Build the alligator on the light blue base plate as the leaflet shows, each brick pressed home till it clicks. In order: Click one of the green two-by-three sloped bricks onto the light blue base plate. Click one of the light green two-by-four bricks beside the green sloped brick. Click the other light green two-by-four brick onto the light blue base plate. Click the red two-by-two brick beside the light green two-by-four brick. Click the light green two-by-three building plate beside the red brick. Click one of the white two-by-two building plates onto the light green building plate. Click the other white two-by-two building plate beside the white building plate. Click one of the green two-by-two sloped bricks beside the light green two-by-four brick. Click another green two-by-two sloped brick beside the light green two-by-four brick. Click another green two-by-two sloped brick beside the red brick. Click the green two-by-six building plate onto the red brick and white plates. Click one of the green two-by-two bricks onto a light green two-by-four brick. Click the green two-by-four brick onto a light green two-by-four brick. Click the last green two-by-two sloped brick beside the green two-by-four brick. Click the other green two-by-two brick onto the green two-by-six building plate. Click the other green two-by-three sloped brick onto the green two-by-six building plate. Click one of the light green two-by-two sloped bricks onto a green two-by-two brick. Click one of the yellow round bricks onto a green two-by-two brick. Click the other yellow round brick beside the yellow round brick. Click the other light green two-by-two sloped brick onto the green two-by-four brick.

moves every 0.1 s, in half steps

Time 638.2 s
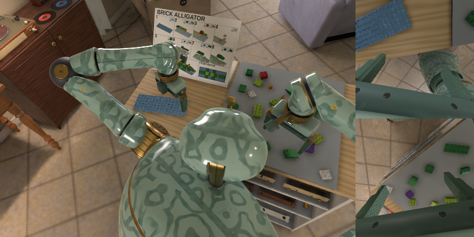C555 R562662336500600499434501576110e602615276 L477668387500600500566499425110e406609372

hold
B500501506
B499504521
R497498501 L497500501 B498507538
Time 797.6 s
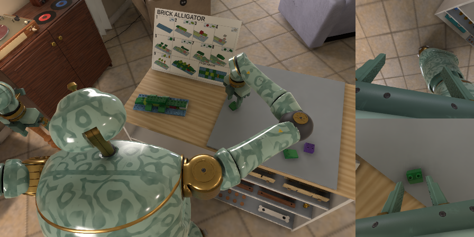C555 R540704406500600500553500415044e570650341 L353668359501600500600499495110e315609297

hold
hold
R501516498500502500500
R501532498500504500500
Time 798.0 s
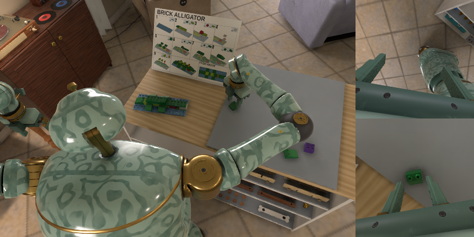C555 R540707406500600500553500415044e570651340 L353668359500600500600500495110e315609297

R501530498
R500518500
R501508498
hold
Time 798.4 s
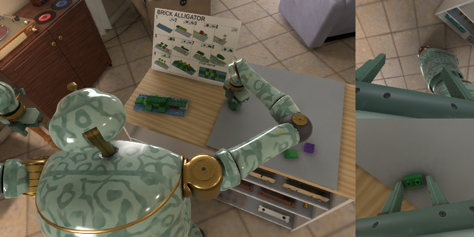C555 R540710406500600500552500414044e570653340 L353668359500600500600500495110e315609297

hold
R500500500500500500460
R500500500500500500460
R498498499500500500465
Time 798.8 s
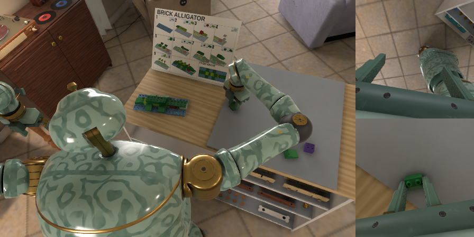C555 R540711406500600500552500414030e570653340 L353668359500600500600500495110e315609297

hold
hold
hold
R500478500500502500500
R493454500500504500500
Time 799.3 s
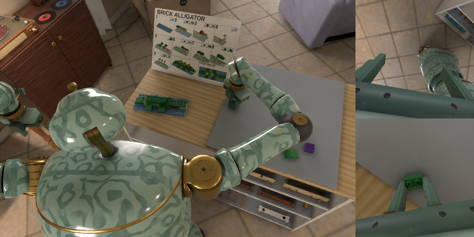C555 R540707406500600500551500414030e570652340 L354668359500600500600500495110e315609297

R472438502500508500500
R447436507500514500500
R420450513500520500500
R402470515499522502500
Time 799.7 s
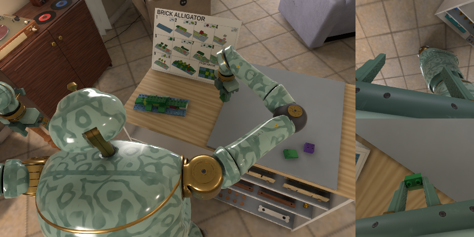C555 R526696408500600501540500408030e566648346 L353668359500600500600500495110e315609297

R394486517499522502500
R394496517499522502500
R394498517500522500500
R392498516500520500500
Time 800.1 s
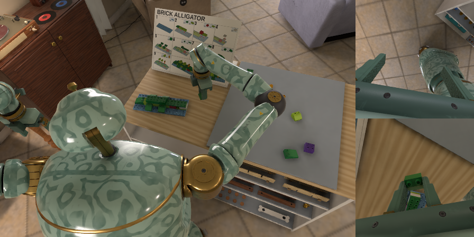C555 R503695412501600500524499403030e555648360 L354668359500600500600500495110e315609297

R392498516502520501500
R394500517502522501500
R394500517501522503500
R391498517501522503500
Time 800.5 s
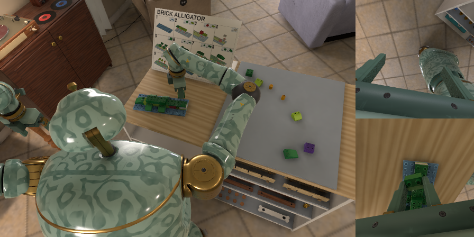C555 R479695416501600500508500400030e539649373 L353668359500600500600500495110e315609297

R394498517500522500500
R394500517500522500500
R394500517502520501500
R394502517502520501500
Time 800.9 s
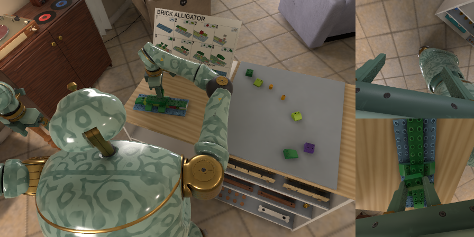C555 R456695420501600499492499400030e518650381 L353668359500600500600500495110e315609297

R398504517502520501500
R407510516502520501500
R426520512502516501500
R447530510502510501500
